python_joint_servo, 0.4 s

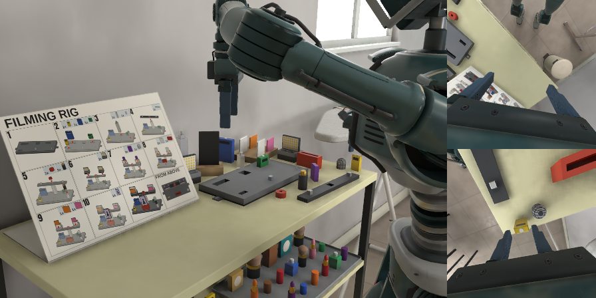R joints 106 140 -104 96 -102 87 -92, 44 -659 75, 0 0 -100, 76 -65 0, 42. L joints 113 12 -89 88 -67 97 -103, 416 -12 323, 0 0 -100, 0 100 0, 110. Torso joints 486. Base. Camera 296 927 534, 13 -95 -29, -99 -14 1
right.servo_j([1.844, 2.440, -1.820, 1.673, -1.781, 1.524, -1.604])
right.gripper.move(0.042)
left.servo_j([1.981, 0.209, -1.555, 1.527, -1.172, 1.685, -1.797])
left.gripper.move(0.110)
torso.move(0.486)
base.move(0.000, 0.000, 0.000)

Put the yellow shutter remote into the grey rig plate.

right.servo_j([1.867, 2.436, -1.913, 1.643, -1.803, 1.444, -1.615])
